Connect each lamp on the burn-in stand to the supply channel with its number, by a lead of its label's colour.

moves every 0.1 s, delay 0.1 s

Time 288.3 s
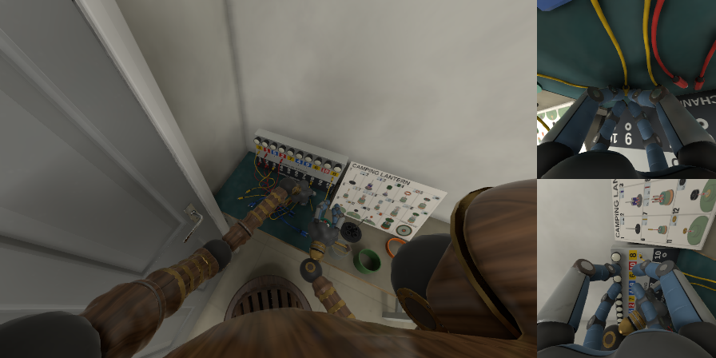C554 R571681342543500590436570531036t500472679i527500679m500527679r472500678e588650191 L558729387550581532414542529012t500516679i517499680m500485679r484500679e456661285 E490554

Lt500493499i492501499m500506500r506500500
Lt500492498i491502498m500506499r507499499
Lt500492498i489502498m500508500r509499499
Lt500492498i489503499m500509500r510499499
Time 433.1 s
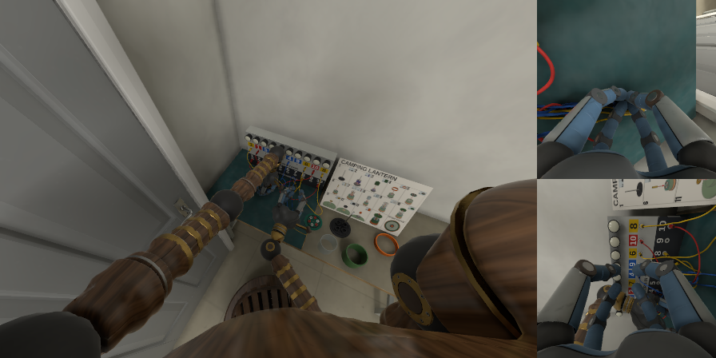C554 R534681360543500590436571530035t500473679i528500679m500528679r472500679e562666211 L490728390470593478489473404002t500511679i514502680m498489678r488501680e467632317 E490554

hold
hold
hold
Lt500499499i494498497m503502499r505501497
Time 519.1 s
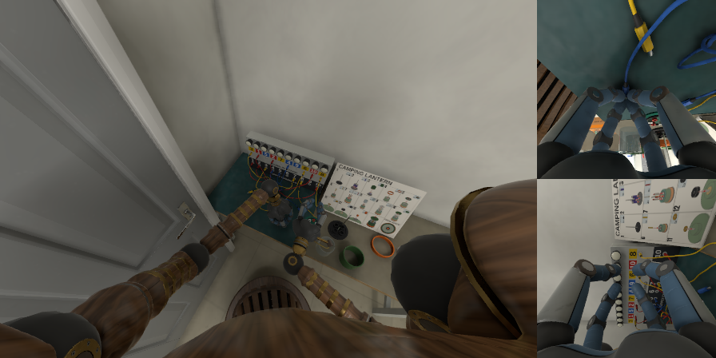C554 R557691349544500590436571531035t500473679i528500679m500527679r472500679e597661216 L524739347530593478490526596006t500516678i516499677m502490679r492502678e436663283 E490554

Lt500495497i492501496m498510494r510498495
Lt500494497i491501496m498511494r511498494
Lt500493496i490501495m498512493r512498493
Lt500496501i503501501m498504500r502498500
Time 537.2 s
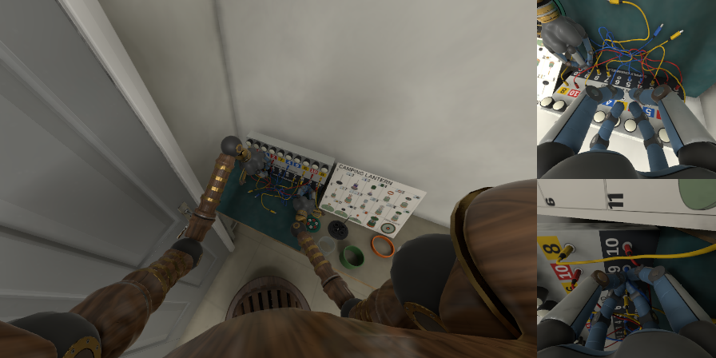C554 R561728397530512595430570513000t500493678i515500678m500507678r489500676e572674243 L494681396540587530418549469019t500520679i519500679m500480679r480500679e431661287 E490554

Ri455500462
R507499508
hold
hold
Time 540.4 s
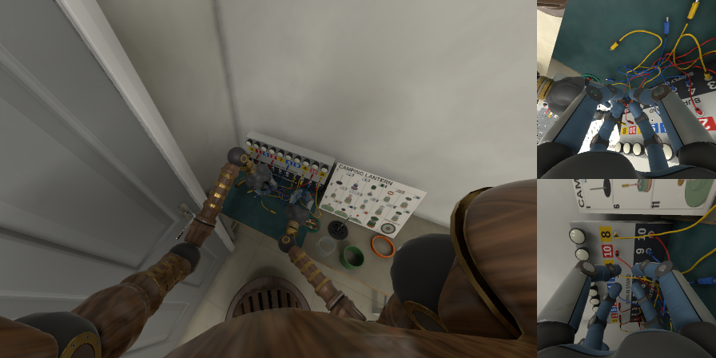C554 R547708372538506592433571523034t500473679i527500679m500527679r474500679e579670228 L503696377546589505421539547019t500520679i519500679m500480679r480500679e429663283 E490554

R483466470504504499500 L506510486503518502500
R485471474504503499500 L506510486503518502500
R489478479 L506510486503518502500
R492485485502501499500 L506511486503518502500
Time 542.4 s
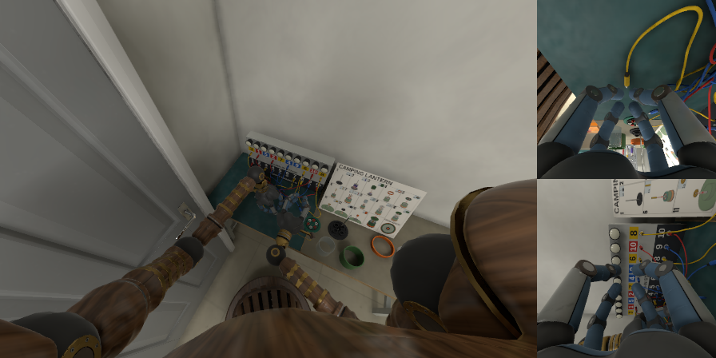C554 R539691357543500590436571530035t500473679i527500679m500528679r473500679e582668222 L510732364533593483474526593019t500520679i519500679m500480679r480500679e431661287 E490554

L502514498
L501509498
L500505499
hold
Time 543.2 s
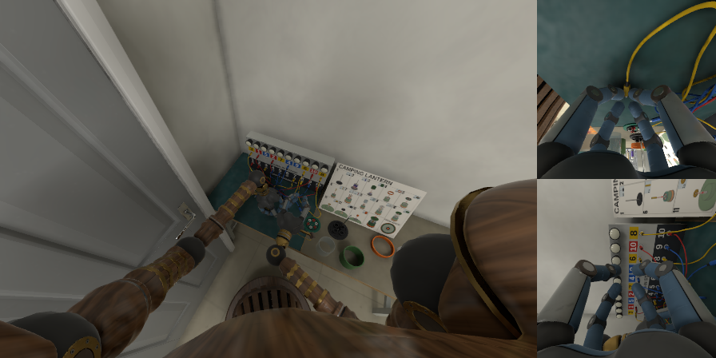C554 R539691357543500590436571530035t500473679i527500679m500528679r473500679e582668222 L511738364534593483474526593017t500518679i518500679m500482679r482500679e433661287 E490554

Lt500494499i499501499m500506499r506500499
L500499499t500493499i500501499m500506500r506500499
Lt500493499m500505500r506500500
Lt500493499m500506500r506500500
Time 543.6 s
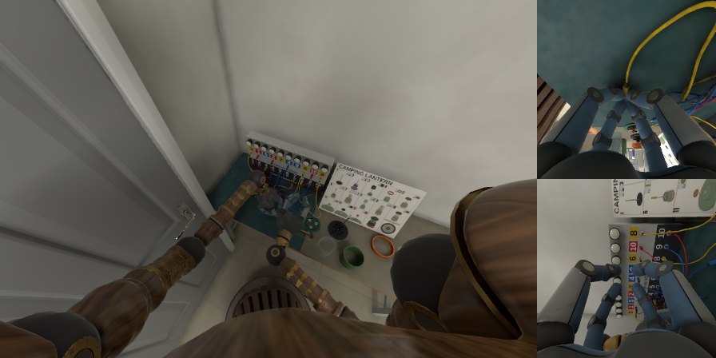C554 R539691357543500590436571530035t500473679i527500679m500528679r473500679e582668222 L511738363533593483475526593005t500512680i518498680m500488680r488500679e433661287 E490554

Lt500497498i496502498m500503498r503500498
Lt500485491i478502489m499521487r521500487
Lt500473482i462502475m499537472r537500472
Lt500470479i459502470m498540468r541500467
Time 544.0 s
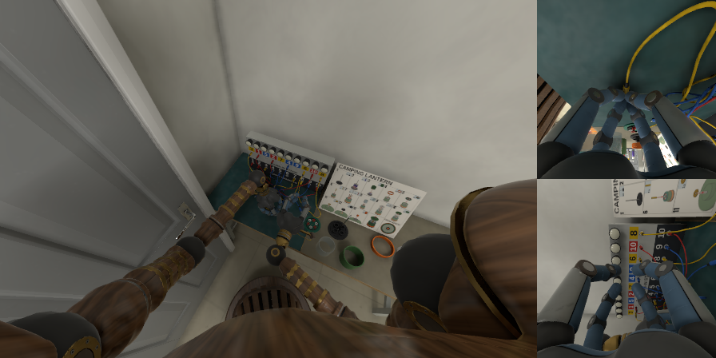C554 R539691357543500590436571530035t500473679i527500679m500528679r473500679e582668222 L511738363533593483475526593000t500509679i515498679m502491679r490499679e433661287 E490554

Lt500476484i466502476m498532476r534501475
Lt500482489i474503484m498524484r526501483
Lt500484490i477503485m498521486r523501485
hold
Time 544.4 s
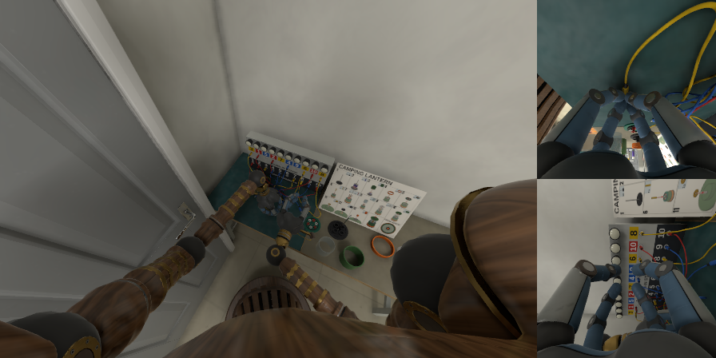C554 R539691357543500590436571530035t500473679i527500679m500528679r473500679e582668222 L511738363533593483475526593000t500509679i515497679m502492678r490499679e433661287 E490554

L499499499
L499495499r524501484
L499491499
L500489499
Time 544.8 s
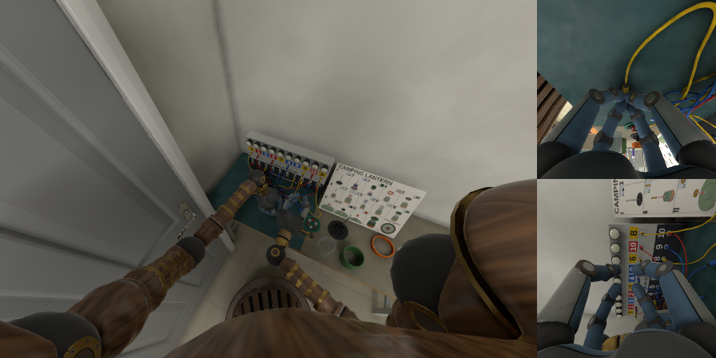C554 R539691357543500590436571530035t500473679i527500679m500528679r473500679e582668222 L511737363533593483475526593000t500509679i515498679m502492678r490499679e433661287 E490554

L500490499
L500494499
hold
L499499499
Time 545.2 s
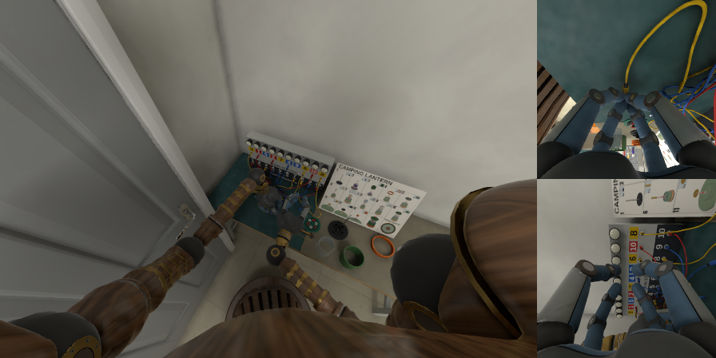C554 R539691357543500590436571530035t500473679i527500679m500528679r473500679e582668222 L511734363533593483475526593000t500509679i515498679m502492678r490499679e432661287 E490554

hold
hold
L499496499
L499492500e496498503
L498487501500499500500e495498503
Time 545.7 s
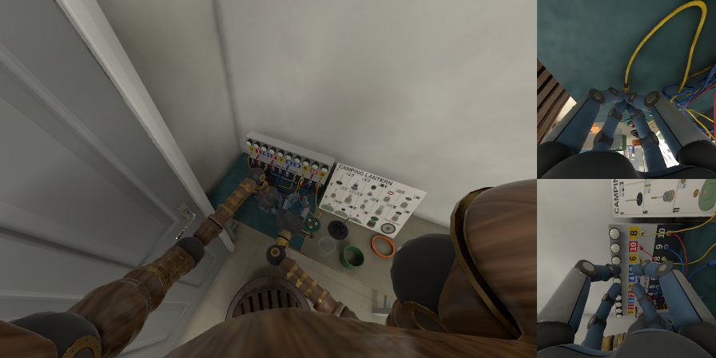C554 R539691357543500590436571530035t500473679i527500679m500528679r473500679e582668222 L510733363533593483475526593000t500509679i515498679m502492678r490499679e432661287 E490554

L497483502500497500500e496499501
L498480503501494500500
L498479505501491500500
L498479508501488500500
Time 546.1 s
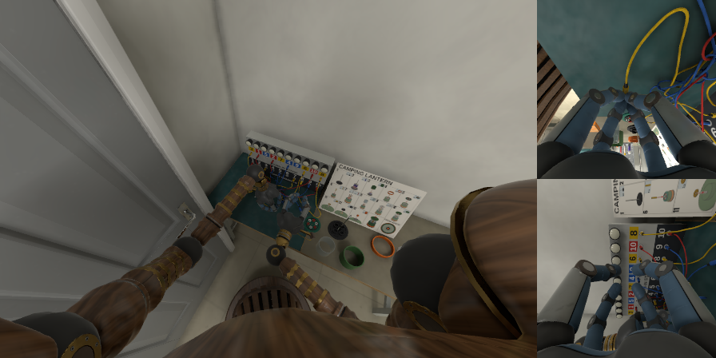C554 R539691357543500590436571530035t500473679i527500679m500528679r473500679e582668222 L510727365534593485470525592000t500509679i515498679m502492678r490499679e430661287 E490554

L499480510501485500500
L500481510502483499500t500480488i472502482m498526482r529501481
L501482510502483499500t500482489i474502484m498524484r526501483
L500482510502483500500t500479486i470503479m498528479r531501478
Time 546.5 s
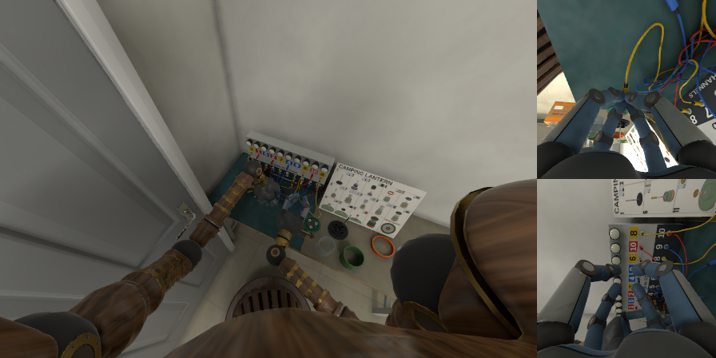C554 R539691357543500590436571530035t500473679i527500679m500528679r473500679e582668222 L509718370537593495451524584000t500509679i515497679m502492678r490499679e430662284 E490554

L500481510502483500500t500476483i466503475m498532475r535501473
L501482510502483500500t500473481i462503471m498536471r538501469
L500483511502483499500t500471478i459503467m498539467r542501465
L499485511500483498500t500468475i455503462m498543462r545501460
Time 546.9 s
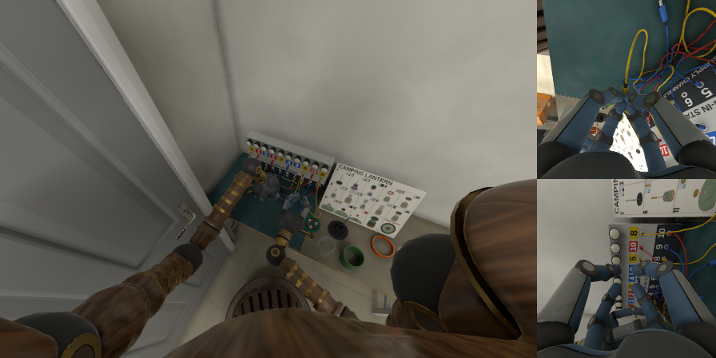C554 R539691357543500590436571530035t500473679i527500679m500528679r473500679e582668222 L510710375537593507431522568000t500508679i515497679m502493678r490499679e431663282 E490554

L500487510498484497500
L499490510495486496500
L498493510493487494500
L497495510492487493500
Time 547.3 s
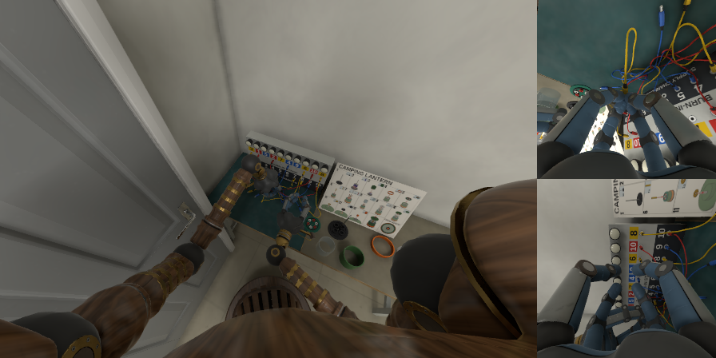C554 R539691357543500590436571530035t500473679i527500679m500528679r473500679e582668222 L510704381538592513417527549000t500508679i515497679m502493678r491499679e432663283 E490554

L498496508491488492500
L497496508491488492500
L497496509490488492500
L497497509490488492500
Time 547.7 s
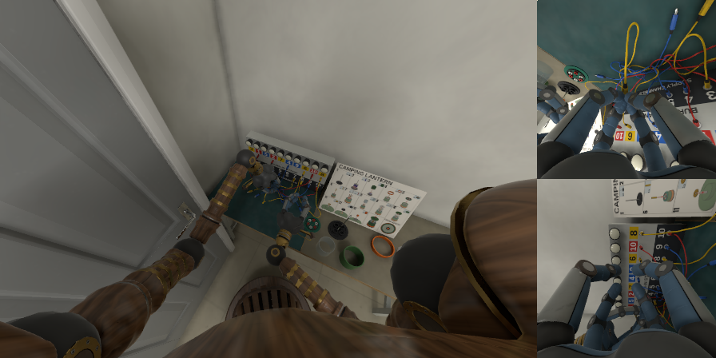C554 R539691357543500590436571530035t500473679i527500679m500528679r473500679e582668222 L509703385546588509414542527000t500508679i515497679m502493678r491499679e432661286 E490554

R499499500 L497497509491488492500
R494500502 L497497509491488492500
R488501504 L497497509491488492500
R480502508500499500500 L497497509490488492500
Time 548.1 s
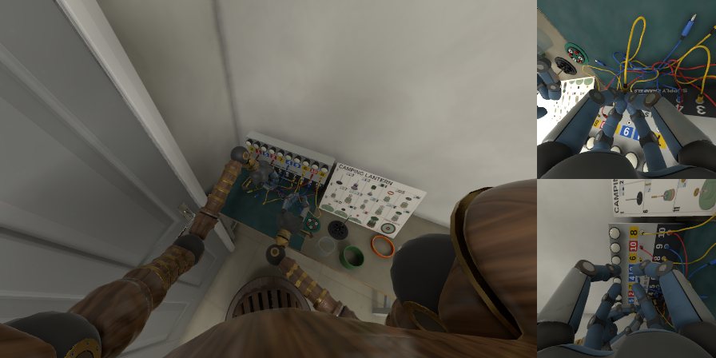C554 R538691358543500590436571530035t500473679i527500679m500528679r473500679e581668223 L508702389555583506417555504000t500508679i515497679m502493678r491499679e432660289 E490554

R472503513500498500500 L497497509490488492500
R463504517500498500500 L497497509491488492500
R458505519500498500500 L497497508491488492500
R456505520500497500500 L497497508491488492500
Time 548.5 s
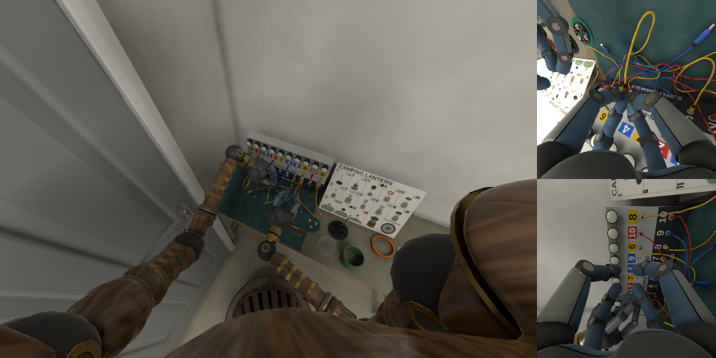C554 R526692363541499591436571529035t500473679i527500679m500528679r473500679e574672231 L507700394564577505426564480000t500508679i515497679m502493678r491499679e432658291 E490554

R457505520499497500500 L498497508491488492500
R462504518499497501500 L499497507492489493500
R469503514 L498497505493491494500
R478502509500498500500 L499498503495494496500t500470478i458503466m498539466r542501464
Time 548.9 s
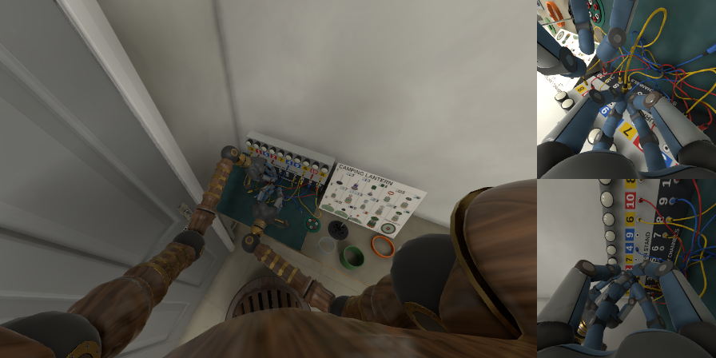C554 R508695372538500593435571527035t500473679i527500679m500528679r473500679e563675245 L507699398572569506439567458000t500508679i515497679m502493678r491499679e433658291 E490554

R486502506 L500499502497496497500t500475483i465503474m498533475r536501473
R494501503 L500499500t500477484i466503476m498531477r534501475
L500499499500499500500t500479485i469503478m498528479r531501477
Lt500484490i477503485m498521486r524501484
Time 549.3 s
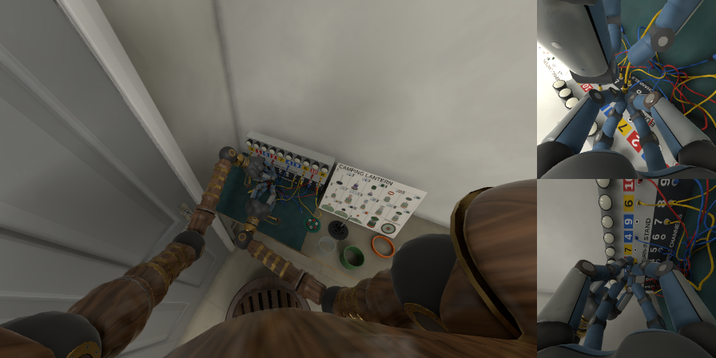C554 R501696375537499593435571526035t500473679i527500679m500528679r473500679e558675251 L507699399575566508445568450000t500508679i515497679m502493678r490499679e433658291 E490554

hold
R500499499
hold
hold
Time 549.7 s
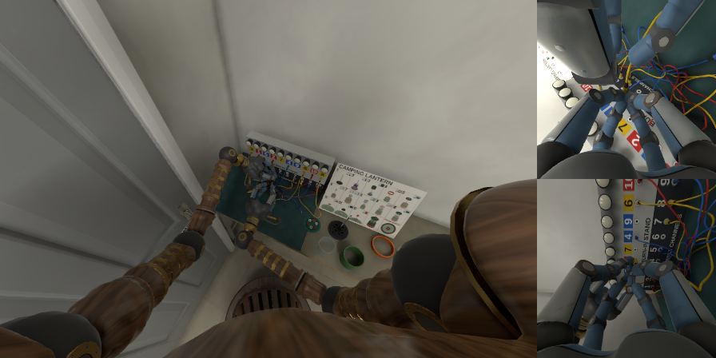C554 R501696376536500593434571526035t500473679i527500679m500528679r473500679e558675251 L507699399574566508445567450000t500509679i515498679m502493678r490499680e433658291 E490554

L501499498
hold
hold
hold
R502500504499500500500
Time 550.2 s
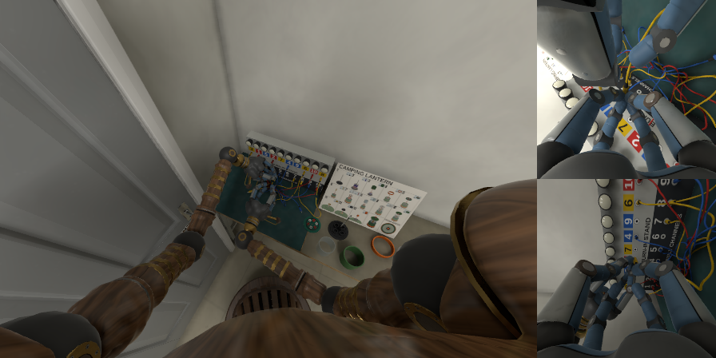C554 R501696376536500593434571526035t500473679i527500679m500528679r473500679e558675251 L507699399574566508445567450000t500509679i515498679m502493678r490499680e433658291 E490554

R505500510498500501500
R508502516498501501500
R509504519498501501500t500501500i499500500m500499500r501500500
R508507519
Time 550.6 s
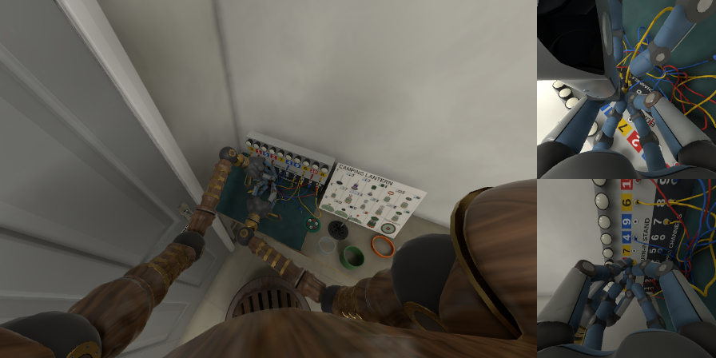C554 R503697380537502593434571525035t500473679i527500679m500528679r473500679e558675252 L507699399574566508445567450000t500509679i515498679m502493678r490499680e433658291 E490554

R507509516t500503500i496500500m500497500r502500500
R506509513t500504498i495500498m500495498r504500498
R505506511t500510495i485500493m500485493r514500494
R504503508t500502499i496500499m500497499r502500499
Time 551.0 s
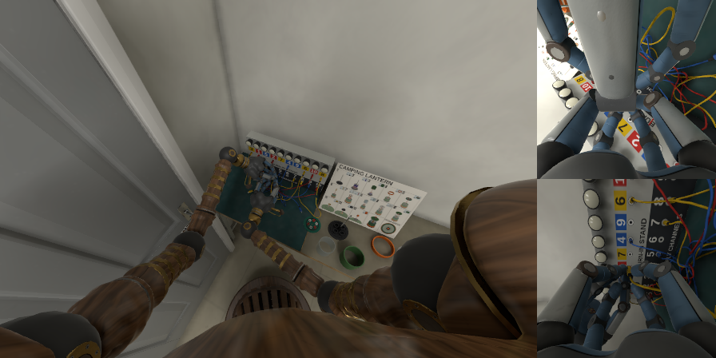C554 R506701388537503593434571524030t500476679i524500679m500525679r475500678e556675255 L507699399574566508445567450000t500509679i515498679m502493678r490499680e433658291 E490554

R503501505t500507497i490500495m500490495r509500495
Rt500512493i483500489m500484490r516500490 Lt500481487i472503481m498526482r529501480
Rt500499501i502500501m500502501r498500502 Lt500477485i468503478m498530478r533501476
Rt500494505i512500507m500512507r487500507 L501500498t500474482i464503473m498534473r537501471
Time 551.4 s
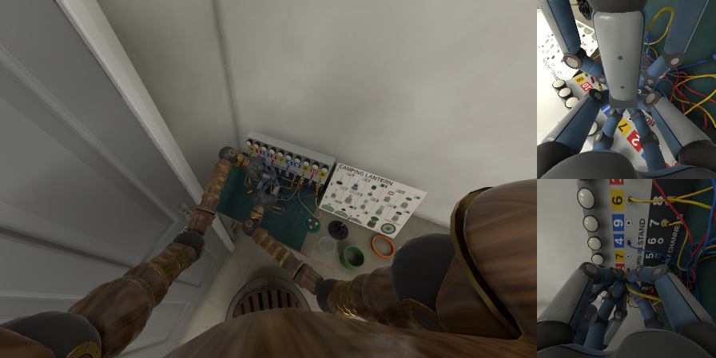C554 R507702391537503593434571524007t500485674i511500672m500512672r488500672e555675256 L507699399575566508445567450000t500509679i515497679m502493678r490499680e433658291 E490554

Rt500493504i507501504m500507504r493500504 Lt500480487i471503480m498527481r530501479
R500499500t500504498i490501495m500490495r509500496 Lt500481488i472503482m498525482r528501480
Rt500515491i476500486m500476486r521500488 Lt500478485i468503478m498529478r533501476
Rt500501502i502500504m500502504r497500504 Lt500475482i464503473m498533473r537501471
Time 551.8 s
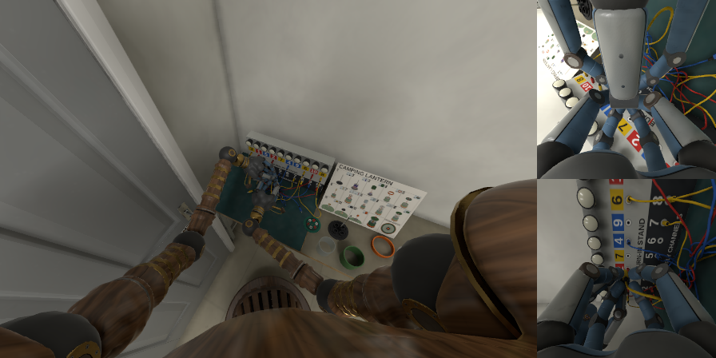C554 R507702390537503593433571524016t500481677i516500675m500516675r484500675e555675256 L507699399574566508445567450000t500509679i515497679m502493678r490499679e433658291 E490554

Rt500492505i510500506m500511507r490501506 Lt500475483i465503475m498533475r536501473
Rt500501500i497500498m500498499r504501498 Lt500481488i472503482m498525483r528501481
Rt500501499i494500496m500495496r505501497 Lt500478485i468503477m498529478r533501476
Rt500503499i493500497m500493497r505501498 Lt500475483i464503474m498533474r537501472
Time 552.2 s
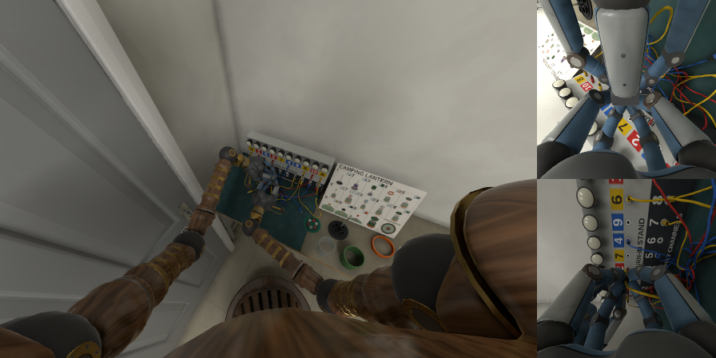C554 R507702390537503593434571524012t500485676i515500677m500516677r485499676e555675256 L507699399575566508446568450000t500508679i515497679m502493678r490499680e433658291 E490554

Rt500494503i508500504m500503504r492500504 Lt500472480i461503469m498537469r540501467
Lt500469477i457503465m498540465r544501463
Rm500500502 Lt500468475i456503462m498542462r545501460
Rm500497501
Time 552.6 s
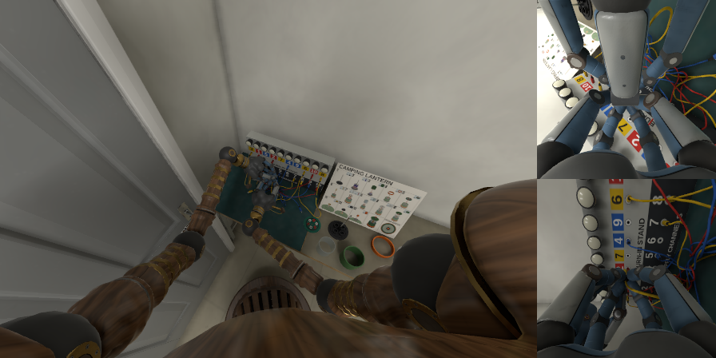C554 R507702390537503593434571524011t500484677i517500677m500515678r484499676e555675256 L507699399575566508446568450000t500508679i515496679m502493678r490499679e433658291 E490554

Rm500496500
Rm500495500
Rt500499501m500495500
Rm500495500
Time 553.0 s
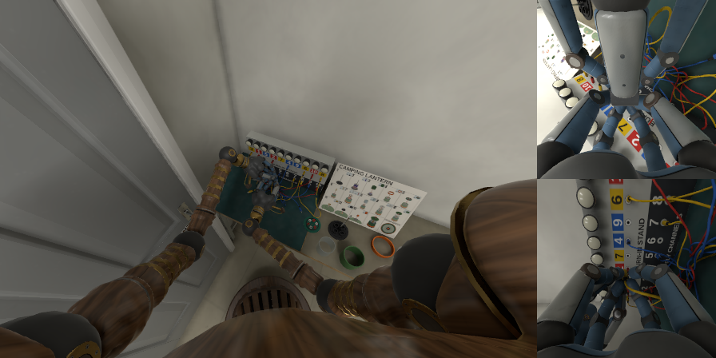C554 R507702390537503593433571524011t500481678i519500678m500511679r484499676e555675256 L507699399575566508446568450000t500508679i515496679m502493678r490499679e433658291 E490554

Rt500506497i491500496m500490494r505501498
Rt500514492i480500488m500480485r516501491
Rt500521487i471500481m500471476r525501483 Li456504463
Rt500516490i479501486m501476482r519501487
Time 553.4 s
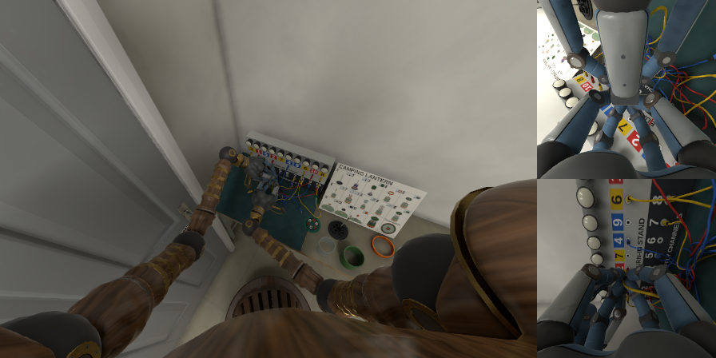C554 R507702390537503593433571524002t500484677i513499675m499506677r488499675e555675256 L507699399575566508446568450000t500508679i514496679m502493678r490499679e433658291 E490554

Rr518501487
Rt500516490i482501487m500475482r519501487
Rt500517490i481501487m500475481r520501487
hold
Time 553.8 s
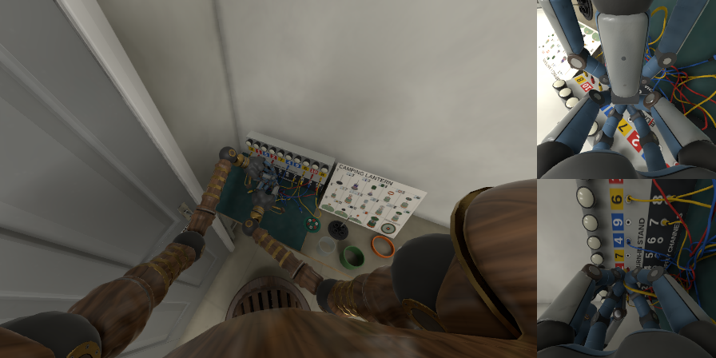C554 R507702391537503593433571524000t500485676i509499673m500505676r490499673e555675256 L507699399575566508446568450000t500508679i514496679m502493678r490499679e433658291 E490554

hold
Lt500472478i460504467m498537467r541501465
Lt500488489i476504483m498519484r523501482
Lt500506498i498504496m498495498r498501496
Lt500512501i506504500m499486502r489501500
Li506504501r491500501
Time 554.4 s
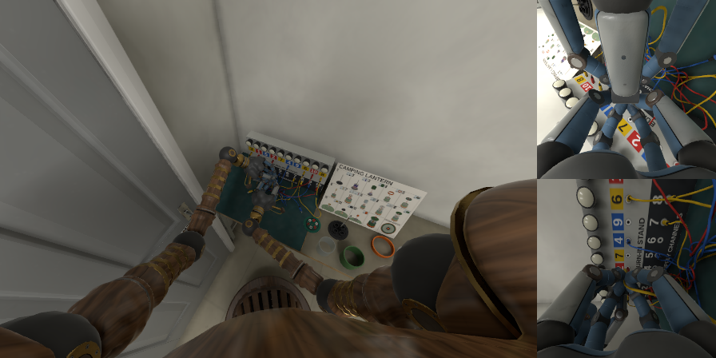C554 R507702390537503593433571524000t500485677i509499673m500505676r490499674e555675256 L507699399575566508446568450000t500510677i515496678m501492676r488500678e433658291 E490554

Li506504502
Li506505503
Lt500501500i506506502
Li507507503
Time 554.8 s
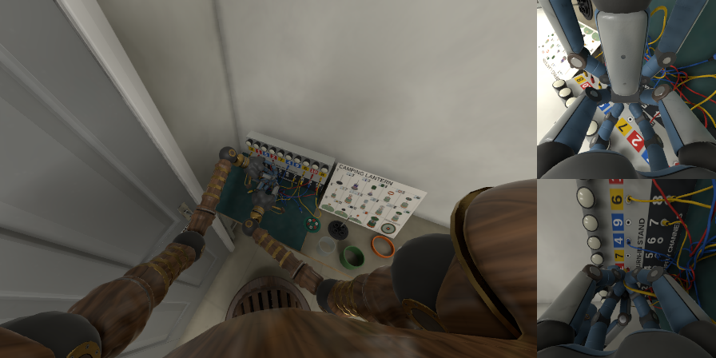C554 R507702390537503593434571524000t500485676i509499673m500505676r490499674e555675256 L507699399575566508446567450021t500520679i517496677m500480679r480500679e433658291 E490554

Li507507503
L499499498i508508503
L496496497i508508503
L492492497500501501500i508508503
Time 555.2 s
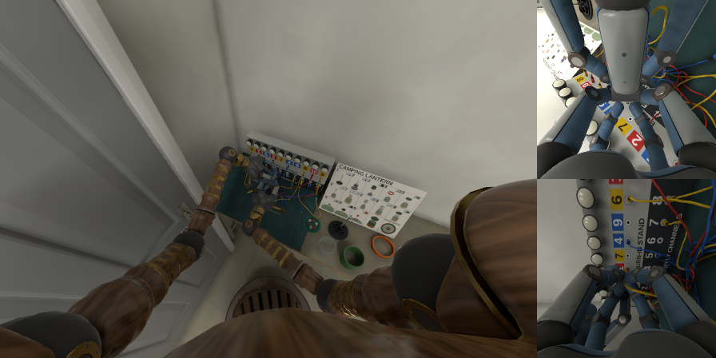C554 R507702390537503593434571524000t500485676i509499673m500505676r490500674e555675256 L507698399575566508446568450022t500521679i518498678m500479679r480500679e433658291 E490554

L488489497501501502500i508507503
L485485497503500504500t500499500i505507502
L487483497505500507500i499501500
L489483497507501510500i496499499
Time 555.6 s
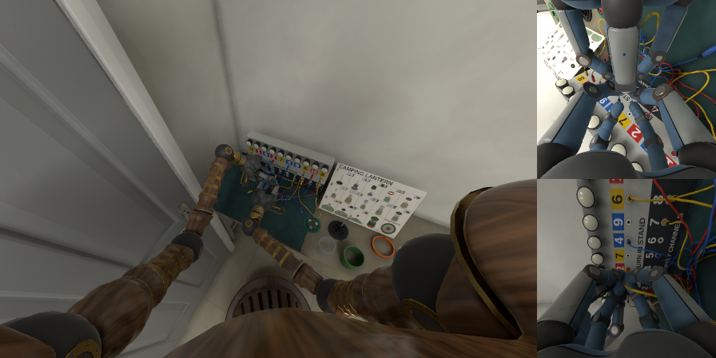C554 R507702391537503593434571524000t500485677i509499673m500505676r490500674e555675256 L502694398572568509443567452021t500521679i526504681m500479679r480500679e431659290 E490554

L490484497508501513500i495498499
R501502498499501501500 L492484497509501514500i495497499m500501500r501500500
R502507497 L492485498509501514500i497497499
R503514496498501501500 L492485498509501514500i498498499
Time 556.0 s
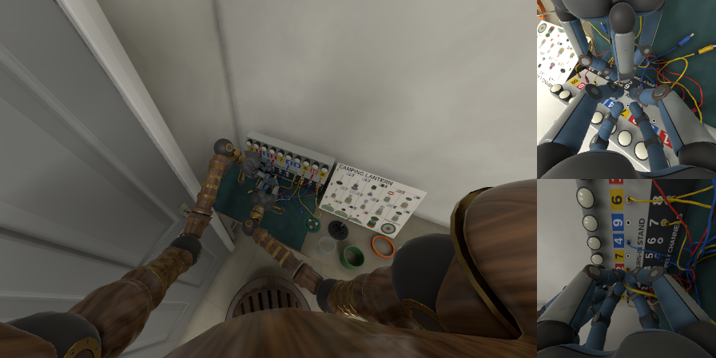C554 R507702391538504593433571524001t500485677i509499673m500505676r490500674e555675256 L497688398559579518431561460021t500520679i522502680m500480679r480500679e430660288 E490554

R506520497497502501500 L493486497508501513500
R510526501497503501500 L495489497507501511500
R515531505496503501500 L496492498505500508500
R518530511497502502500 L498495499502500504500
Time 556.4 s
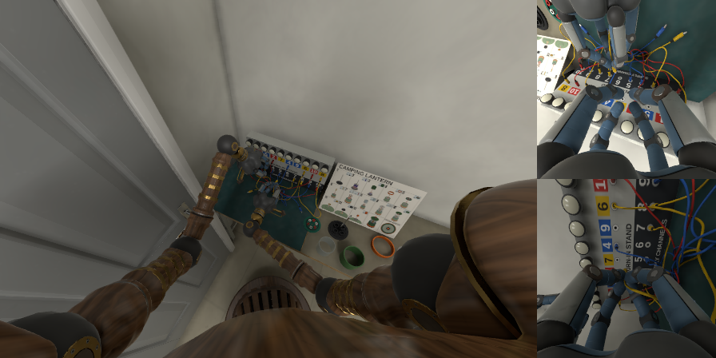C554 R510711390540508591433571524001t500485677i509499673m500505676r490500674e554675258 L493682397543586527420551468020t500520679i520501679m500480679r480500679e430661287 E490554

R520526517498501502500 L500498499501500502500
R520522521498501501500
R518516524
R514511523
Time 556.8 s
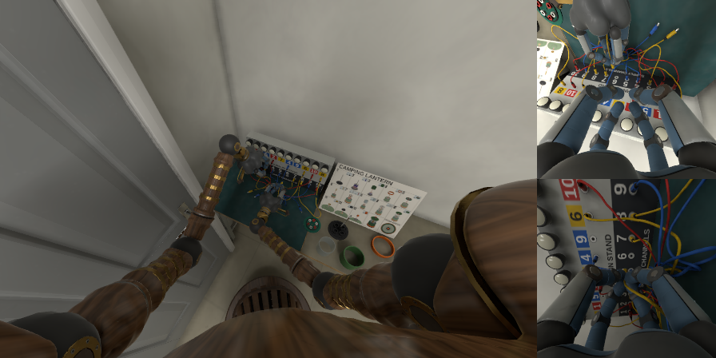C554 R518724397543511590433570523000t500485677i509499673m500505676r490500674e552675262 L492681397540587529418548469020t500520679i520500679m500480679r480500679e430661287 E490554

R511507520
R509504515
R505502510
R503501505
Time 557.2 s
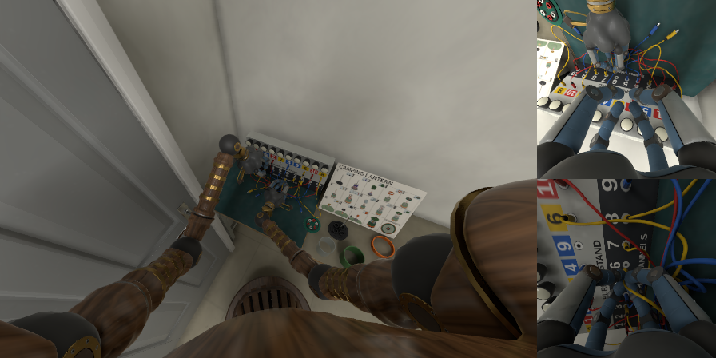C554 R524728407543512590433570523000t500485677i509498673m500505676r490500674e550674268 L492681397540587529418548469020t500520679i520500679m500480679r480500679e430661286 E490554

hold
hold
hold
hold
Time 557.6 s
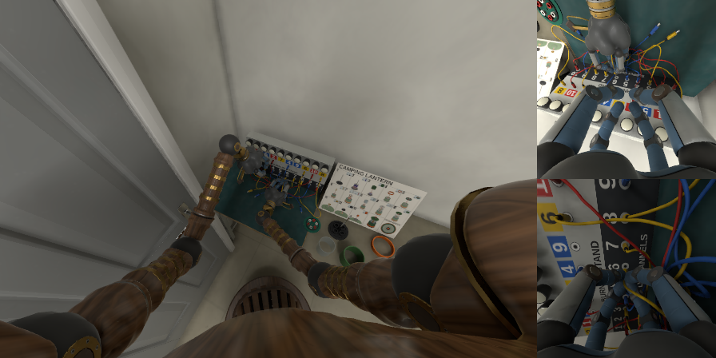C554 R524728408543512590432570523001t500485677i509498673m500505676r490500674e549674269 L492681397540587529418548469020t500520679i520500679m500480679r480500679e430661287 E490554

hold
R501500503t500526482i469502475m500463468r531500475
R502501507t500528479i466502471m500460463r534500471
R503501508t500528479i466502470m500459462r535500470
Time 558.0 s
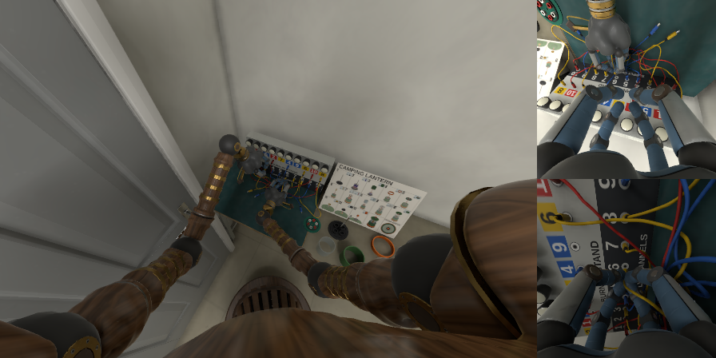C554 R524729409543512590432570523000t500485676i509498673m500505676r490500674e549674269 L492681397540587529418548469020t500520679i520500679m500480679r480500679e430661287 E490554

R504500508
R504499507t500528479
R505499506i466501470
R507499507 L500499499
